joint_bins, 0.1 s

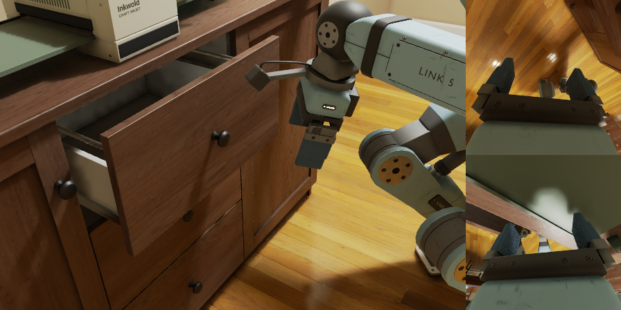R joints 82 39 -71 87 -97 103 -134, 669 -271 931, 0 0 -100, 0 -100 0, 94. L joints 66 50 -73 111 68 -82 49, 581 243 806, 22 -12 -97, -18 -98 8, 94. Torso joints 142. Camera 772 828 1186, -11 -82 -56, -99 16 -4

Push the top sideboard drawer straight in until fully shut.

128 128 128 128 128 128 128 255 123 126 127 130 116 141 124 255 128
